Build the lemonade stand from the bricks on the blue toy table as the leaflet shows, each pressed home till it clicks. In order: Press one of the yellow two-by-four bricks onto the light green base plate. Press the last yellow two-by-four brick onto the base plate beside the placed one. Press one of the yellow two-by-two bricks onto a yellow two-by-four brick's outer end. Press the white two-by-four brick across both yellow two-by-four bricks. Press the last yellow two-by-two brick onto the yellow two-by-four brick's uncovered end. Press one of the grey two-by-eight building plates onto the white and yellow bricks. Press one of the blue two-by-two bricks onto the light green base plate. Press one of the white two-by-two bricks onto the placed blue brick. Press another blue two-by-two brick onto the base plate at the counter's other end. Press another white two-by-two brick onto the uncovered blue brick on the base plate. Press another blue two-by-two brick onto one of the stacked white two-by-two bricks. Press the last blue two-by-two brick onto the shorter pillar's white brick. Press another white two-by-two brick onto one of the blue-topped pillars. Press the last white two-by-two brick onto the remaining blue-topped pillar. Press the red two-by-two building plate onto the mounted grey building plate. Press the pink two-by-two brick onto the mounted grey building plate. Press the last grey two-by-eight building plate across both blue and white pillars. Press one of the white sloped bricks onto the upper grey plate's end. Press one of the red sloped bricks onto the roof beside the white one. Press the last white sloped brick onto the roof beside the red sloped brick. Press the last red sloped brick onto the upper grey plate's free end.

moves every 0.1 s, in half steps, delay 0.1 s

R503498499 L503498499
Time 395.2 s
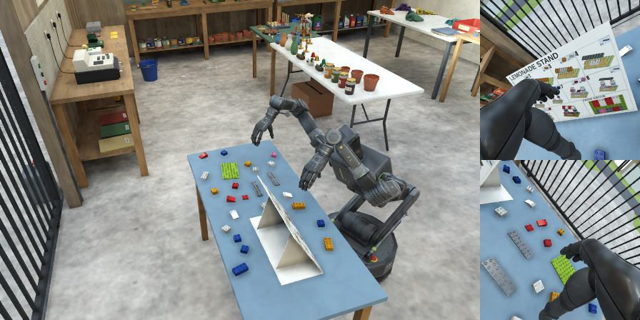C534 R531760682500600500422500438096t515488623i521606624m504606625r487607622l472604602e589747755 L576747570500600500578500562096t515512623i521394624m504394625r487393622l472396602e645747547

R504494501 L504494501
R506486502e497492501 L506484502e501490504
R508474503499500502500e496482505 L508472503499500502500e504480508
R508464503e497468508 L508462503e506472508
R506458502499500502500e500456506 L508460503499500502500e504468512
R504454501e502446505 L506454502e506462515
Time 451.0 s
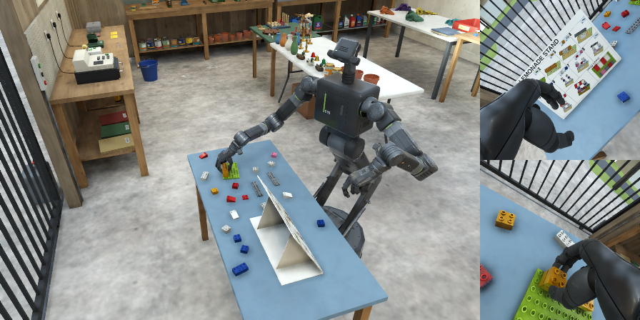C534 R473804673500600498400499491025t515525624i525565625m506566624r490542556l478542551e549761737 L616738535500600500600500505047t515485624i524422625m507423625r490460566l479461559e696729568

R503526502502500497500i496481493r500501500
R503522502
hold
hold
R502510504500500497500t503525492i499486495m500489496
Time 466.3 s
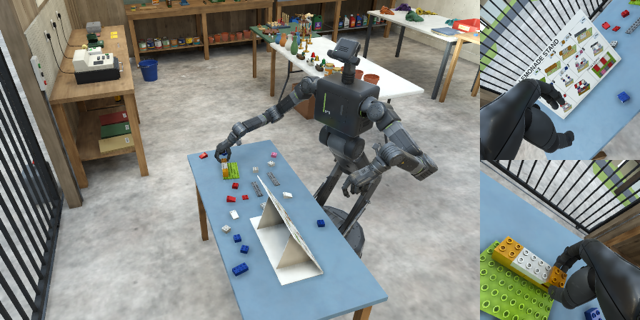C534 R470803697500600503401500486026t515525624i523566625m506566625r489542556l478542551e550756756 L616738535500600500600500505047t515485624i524422625m507423625r490460566l479461559e696729568

R500508500
R500504500
hold
Rt502533487i499486496r500501500
hold
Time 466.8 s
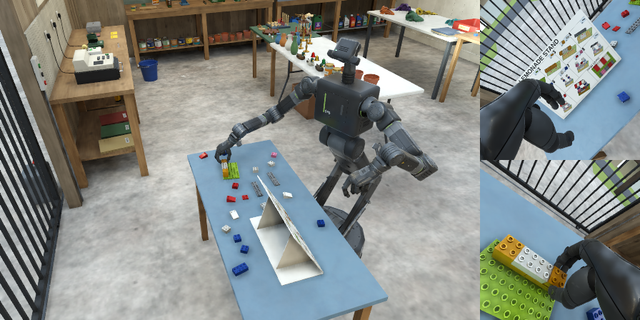C534 R470804697499600503401500486026t515525624i523566625m506566625r489542556l478542551e551757755 L616738535500600500600500505047t515485624i524422625m507423625r490460566l479461559e696729568

hold
R500508500500500497500
R502514501501500496500
R502520501
R503526502e500500500
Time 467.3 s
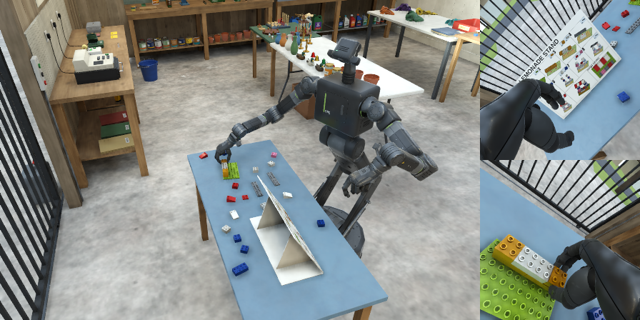C534 R470804697500600503401501486025t515526624i524566625m506566625r490543556l478542551e550757755 L617738535500600500600500505047t515485624i524422625m507423625r490460566l479461559e696729568

R503524502
hold
R503520502501500496500
hold
hold
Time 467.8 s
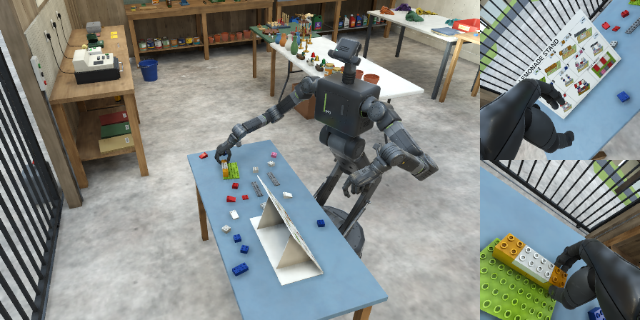C534 R470805697500600503401501486025t515526624i524566625m506566625r490543556l478542551e550756755 L617738535500600500600500505047t515485624i524422625m507423625r490460566l479461559e696729568

R502510501501500498500t502525492i498489497m499487495
R500502500500500500500t500509498i499496499m500495499
R500500500t500499500i500501500m501500500
R500498500t500499500m500501500
R500490500t500499500i501502500m500502500
R500480500t500499500i500502500m500502500
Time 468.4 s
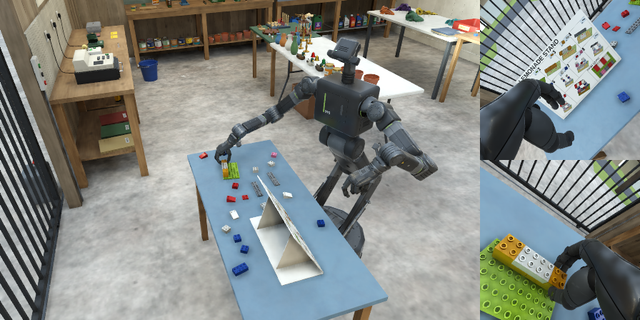C534 R470805697500600503401501486029t515523624i523568625m507567625r490543556l478542551e550756755 L616738536500600500600500505047t515485624i524422625m507423625r490460566l479461559e696729568

R499470502497500500500t500495500i500506500m500505500r500499501l500499501
R499466502494500501500t500492500i500509500m500509500r500500503l501498504
R500466503t500494500i500507500r500498506l500499503
R500470503497500500500r500499503l501498505
R502482501497500500500r500498504l500500503
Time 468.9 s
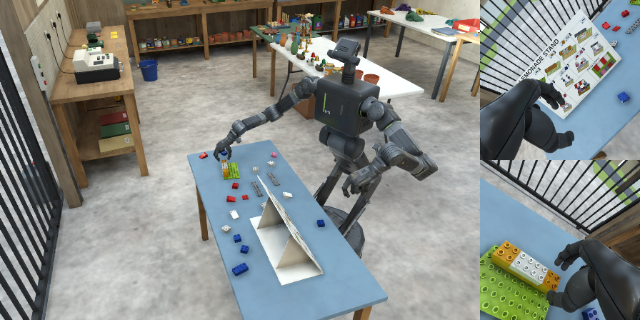C534 R470798697500600501401500486045t514516624i524577625m506576625r490542559l478541554e549755757 L616738535500600500600500505047t515485624i524422625m507423625r490460566l479461559e696729568

Rt501500500r500498504l500500503
R500498500l500500502
Rr500500502
Rl501500501
Ri500502501r500501501
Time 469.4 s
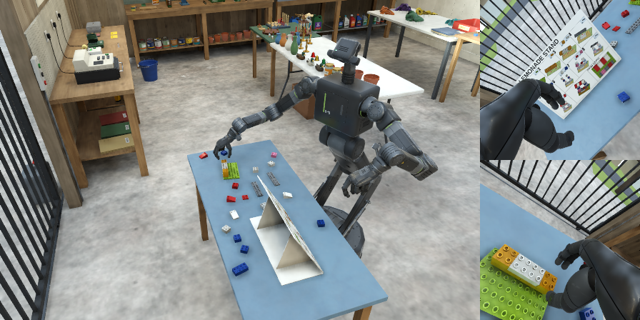C534 R470796697500600499401500486047t515516624i524577625m506577625r490540565l478540558e549754758 L616738535500600500600500505047t515485624i524422625m507423625r490460566l479461559e696729568

Rt500494502i498509502m499490495
Rt500484501i495518501m498474480
Rt500477499i494521498m500469461l500499501
Rt500480497i494517496m501481462
Rm501493476
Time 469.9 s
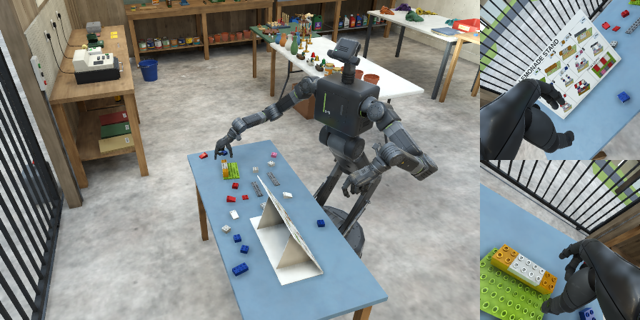C534 R470796697500600499401500486062t515496625i518599626m505546593r490540566l478539559e549754758 L616738535500600500600500505047t515485624i524422625m506423625r490460566l479461559e696729568

Ri498504499m500499489
Rt500498500m500499494
hold
hold
hold
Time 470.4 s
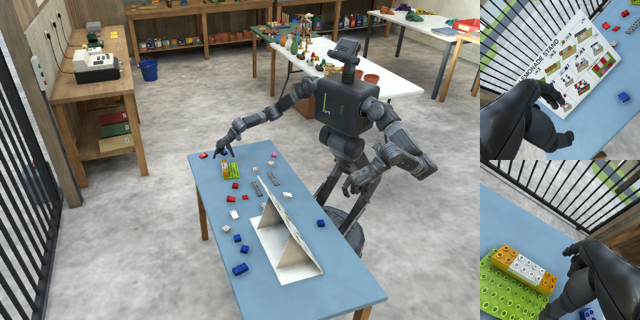C534 R470796697500600499401500486072t515488623i515606624m506543575r490540566l478539560e549754758 L616738535500600500600500505047t515485624i524422625m507423625r490460566l479461559e696729568

R516482482500498500500t500508502i500491502
R536468460500496500500t500511502i500486502
R562468429500494500500t500512501i500485497
R581482408500494500500t500509498i500489492
R591492396500494500500t500509493i500489485
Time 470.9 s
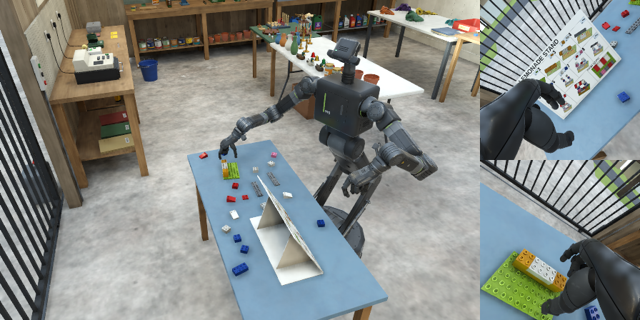C534 R479791687500600499401500483050t515500625i515588623m506543575r490540566l478539560e549756756 L616738536500600500600500505047t515485624i524422625m507423625r490460566l479461559e696729568

R592496394500494500500t500510487i501489486
R592498394500494500500t501511485i500497493e513530431
R594500395500492500500t500505491i500498497e514528427
R590504397500492500500t500505494e517526422
R591516399501492498500t500504500i501496499m500500499l501500499e524526420
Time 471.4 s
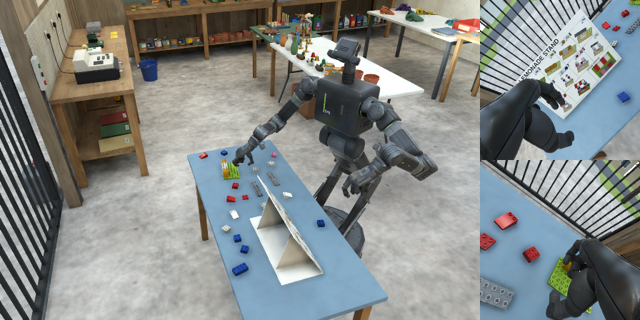C534 R503791660499600500403499478031t516515609i516577608m506543575r490540566l478539560e553764740 L616738535500600500600500505047t515485624i524422625m507423625r490460566l479461559e696729568

R581542408501494498500t500501499i500499500l501500500e531524430
R569568424500494500500t500502499i500497499
R543578455t500507497i501492497m500500497r500500497l500501498
R520568480498496499500t500501499i500500499m500500501r500500501l500500501
R502542497t500498500i499504501r500500501l500500501
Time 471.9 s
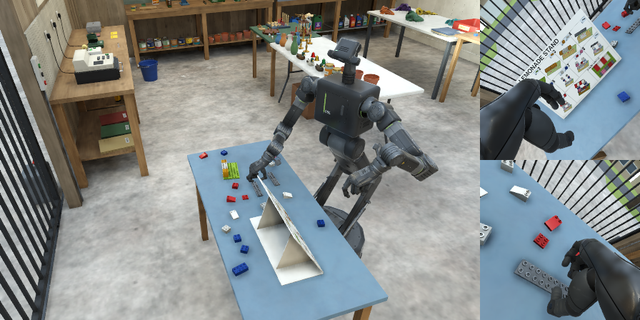C534 R519804641499600501404499473020t516521606i517570606m506543572r490540564l479540558e561770725 L616738535500600500600500505047t515485624i524422625m507423625r490460566l479461559e696729568

R499516502
hold
hold
hold
hold
hold
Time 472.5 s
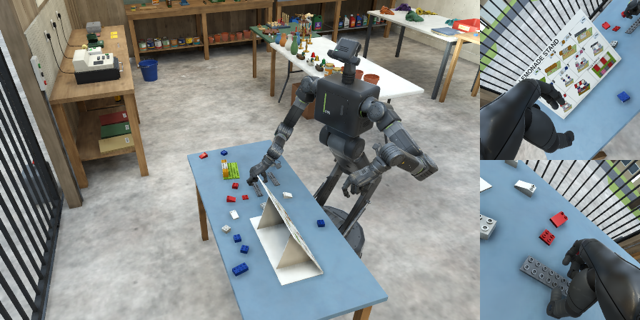C534 R519808641500600500404500472026t516518607i516576607m506543575r490540566l479539560e562771725 L616738535500600500600500505047t515485624i524422625m507423625r490460566l479461559e696729568

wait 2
R496516502
R493532502
R496542502
R499538502
R502528501
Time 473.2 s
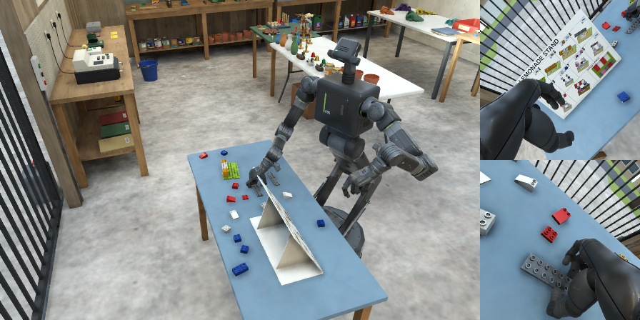C534 R519813641500600500404500472026t516518607i516576607m506543575r490540566l479539560e563771725 L616738535500600500600500505047t515485624i524422625m507423625r490460566l479461559e696729568

R500516503
R499506502
hold
hold
hold
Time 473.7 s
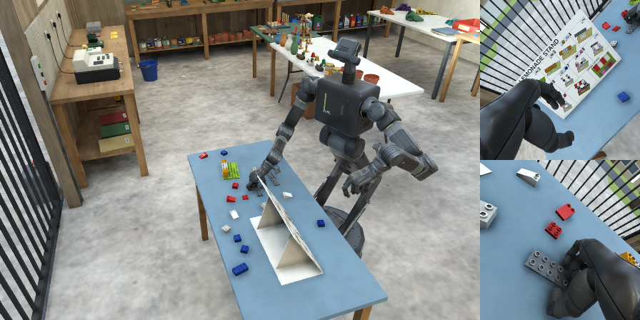C534 R519817641500600500404500472026t516518606i516576607m506543575r490540566l479539560e564771725 L616738535500600500600500505047t515485624i524422625m507423625r490460566l479461559e696729568

R500502503t501505500i500496501
R500500503
Ri501495501
Ri500495500
Rt500501500i500495500
Rt500501500i500495500
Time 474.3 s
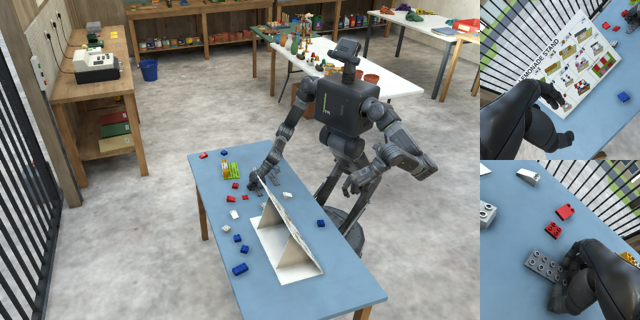C534 R519817641500600500404500472018t517523607i517569608m506543575r490540566l479539560e564771725 L616738535500600500600500505047t515485624i524422625m507423625r490460566l479461559e696729568

Rt501503500i501495500
Rt500502499i500498499m500500499
Rt500508497i501492497m500500497r500500498l500500498
Rt501514495i502487494r500500497l501500497
Rt501516494i503485492m500500497r500500497
Rt501518493i503483492m501500497r500500497l501501497
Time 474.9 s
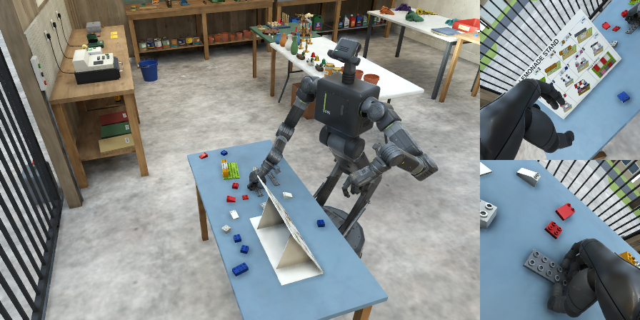C534 R519817641500600500404500472016t517525606i517567607m506543572r490540564l479539558e564771725 L616738535500600500600500505047t515485624i524422625m507423625r490460566l479461559e696729568

Rm501500497r500500497
Rm500500497r500500497l500500498
Rt502517493m500500497r500500497l500500498
hold
Rm500500497r500501497l500501498
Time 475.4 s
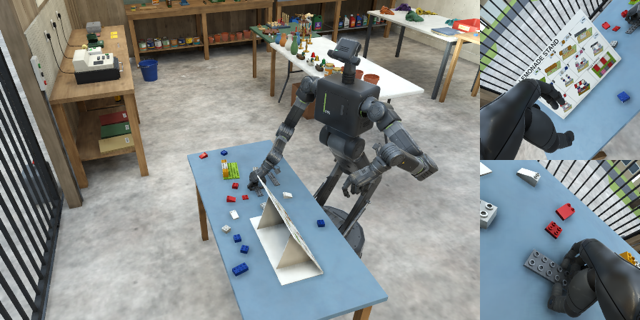C534 R519817641500600500404500472015t517525607i517567608m506543567r490540559l479540554e564771725 L616738535500600500600500505047t515485624i524422625m507423625r490460566l479461559e696729568

hold
hold
R490476510m500501498r500501499l500501499
R474450523498502499500e478488518
R442440552496506499500e465482541
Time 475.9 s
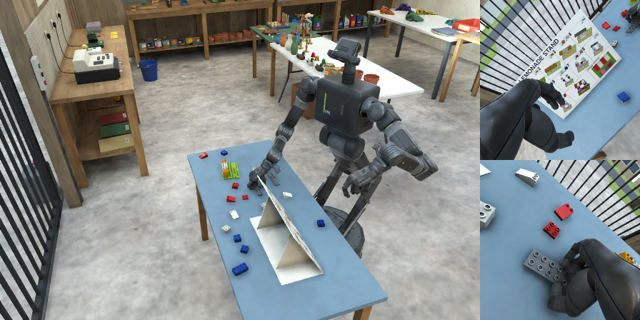C534 R518814642500600500404500472016t518525607i517567608m506544563r490541557l478541552e564771726 L616738535500600500600500505047t515485624i524422625m507423625r490460566l479461559e696729568

R417450578494508498500m500501500r499501499l500500499e461476561
R401456595493510499500e462472572
R398458598493510499500e463466570
R400460597494510498500
R401462595494510498500
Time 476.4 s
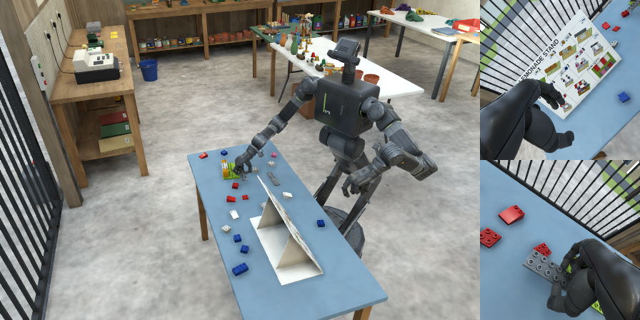C534 R496802662501600495402500479016t518525607i517567608m506545563r490542556l478542551e555765740 L616738536500600500600500505047t515485624i524422625m507423625r490460566l479461559e696729568

R397464597493510499500
R405474593493510499500
R424496575494508501500
R448516551497506500500
R475518526
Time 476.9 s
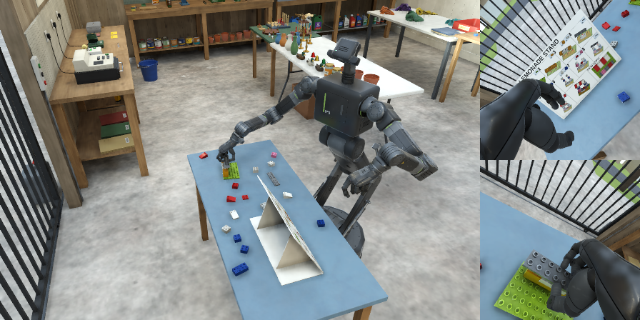C534 R474797684501599489401500487016t518525607i517567608m506545563r489542556l478542551e549757752 L616738535500600500600500505047t515485624i524422625m507423625r490460566l479461559e696729568

hold
Rt500518492r500501500
hold
hold
R500500500
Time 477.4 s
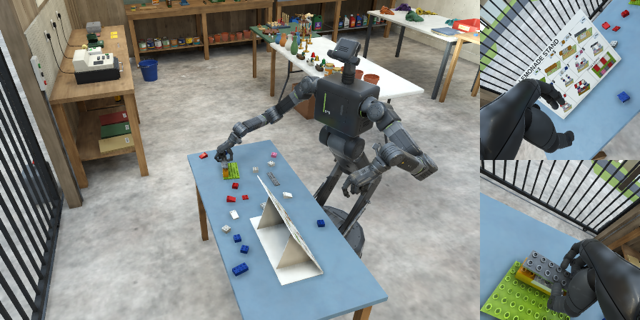C534 R472799686501599489401500488016t517525607i517567608m506545563r490543556l478542551e549756753 L616738535500600500600500505047t515485624i524422625m507423625r490460566l479461559e696729568

R500502500
R500516497502498497500
R500528497506496495500
R500524497
hold
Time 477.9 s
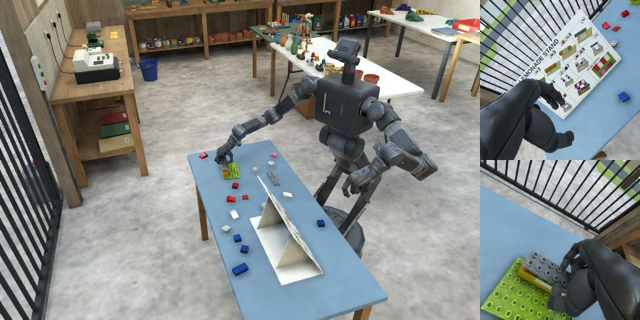C534 R472803685503600492401502486016t517525607i517567608m506545563r490543556l478542551e548757751 L616738535500600500600500505047t515485624i524422625m507423625r490460566l479461559e696729568

hold
hold
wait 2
R499498502500500497500
R499500502500502497500
R497502500
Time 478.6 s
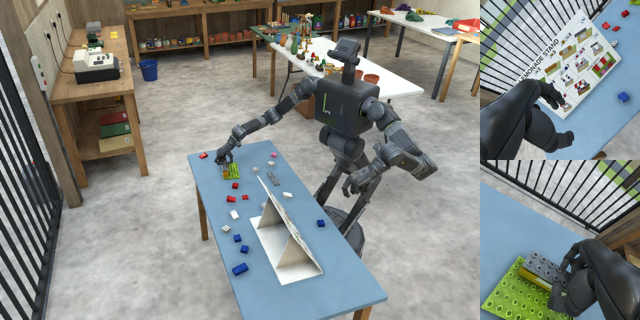C534 R472803685504600492401503486016t517525607i517567608m506545563r490543556l478542551e548757751 L616738535500600500600500505047t515485624i524422625m507423625r490460566l479461559e696729568

R500506500
R499508502
R500510503
hold
R502506501
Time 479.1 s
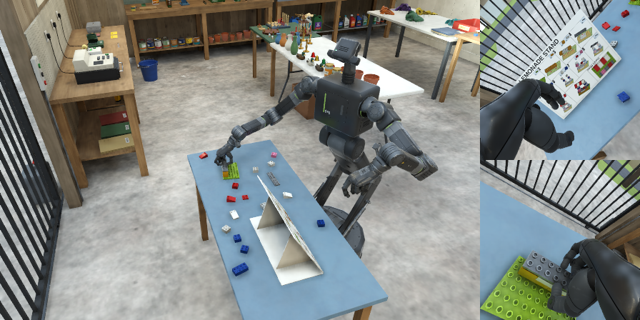C534 R472804685504600492401503487016t517525607i517567608m506545563r490543556l478542551e548757750 L616738535500600500600500505047t515485624i524422625m507423625r490460566l479461559e696729568

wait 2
R500504503501500498500t500509496i502491496
R499500502t500500501i500499500
Rt500499500i500501500
R499498502t500498500i500502500
R500490503t500497500i500503500
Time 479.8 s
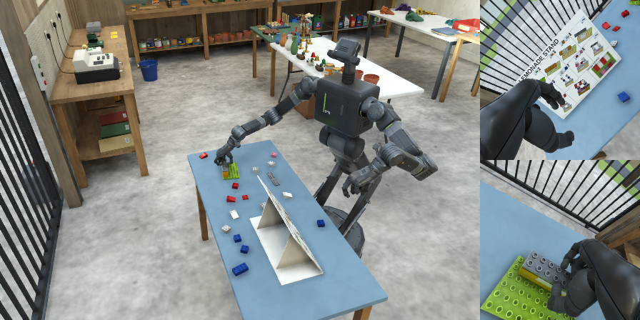C534 R472804685505600492401504487018t517524608i517568608m506545563r490543556l478542551e548757750 L616738535500600500600500505047t515485624i524422625m507423625r490460566l479461559e696729568

R500478503t499497500i499503500
R508462503503502502500t499494500i499507500m500499504r500498503l501499503
R516452505506502505500t499496499m500500506r500497504e494486518
R531462512511500506500m500500506r500498507l501498506
R539482515511500506500m500500506l500499504
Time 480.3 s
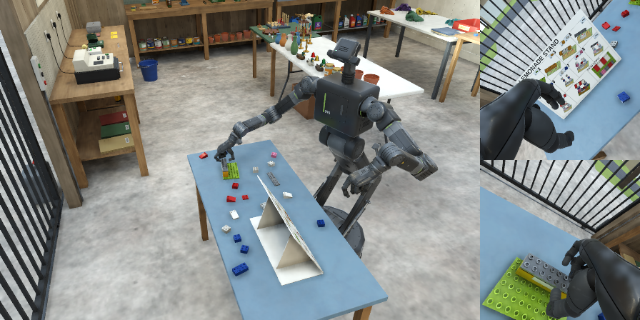C534 R474797686502600495401502488027t516518607i516575608m506545568r490541559l478541554e547755752 L616738535500600500600500505047t515485624i524422625m507423625r490460566l479461559e696729568

R530496510508500503500m500499505r500500504l500500503
Rl500500502
Rr500500502l501499502
Rm500500501l500500501
Rl501500501
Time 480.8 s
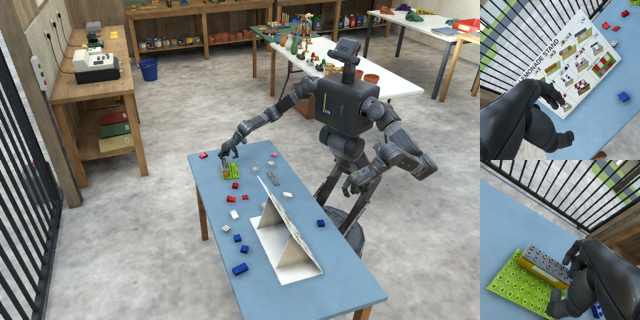C534 R478796688500600500401500488027t516517607i516576608m506544574r490540565l479539559e549755756 L616738535500600500600500505047t515485624i524422625m506423625r490460566l479461559e696729568

hold
hold
hold
R500500500
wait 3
Rt500500501i500501502m500500501
Rt501496508i500507510m499501511
Rt503486515i502518516m498514534
Rt500477515i504525513m499536546
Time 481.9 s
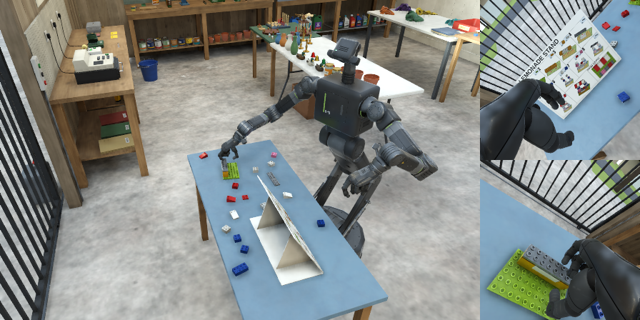C534 R478796688500600500401500488033t517515612i516582616m506544583r490540566l479539559e549755755 L616738535500600500600500505047t515485624i524422625m507423625r490460566l479461559e696729568

Rt498476507i507519505m501556535
Rt499485501m502547515
Rt498494499i503502499m501527501
hold
Rt499500500
